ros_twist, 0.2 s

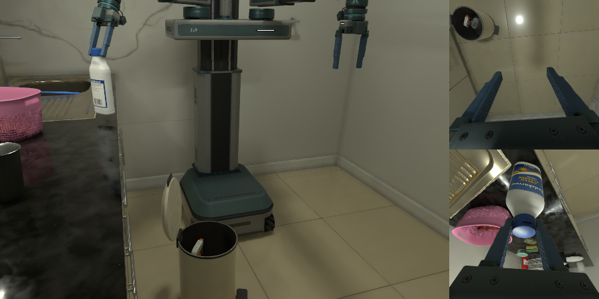R 565 -617 1077, 35 -30 -89, 66 75 0, 39. L 793 169 1050, 0 0 -100, 0 100 0, 80. Camera 1754 -562 1188, -89 28 -37, 30 95 2

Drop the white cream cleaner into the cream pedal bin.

right_twist: {linear: {x: -0.002, y: -0.001, z: 0.000}, angular: {x: 0.00, y: 0.00, z: 0.00}}
right_gripper: {position: 0.000}
left_twist: {linear: {x: 0.001, y: 0.002, z: -0.005}, angular: {x: 0.00, y: 0.00, z: 0.00}}
left_gripper: {position: 0.080}
